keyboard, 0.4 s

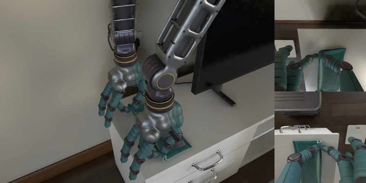R 49 704 485, 2 100 0, -89 2 -45, 2, tips 0 -17 232, 37 124 232, 0 14 234, -37 124 232. L -59 704 716, 1 100 -1, 89 -1 45, 3, tips 0 15 232, 37 -124 232, 0 -16 234, -37 -124 232. Camera 749, -3 65 76, 100 4 0

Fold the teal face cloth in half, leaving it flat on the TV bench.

R> a13 f6 s6 x2 L> a12 f7 s7 x3
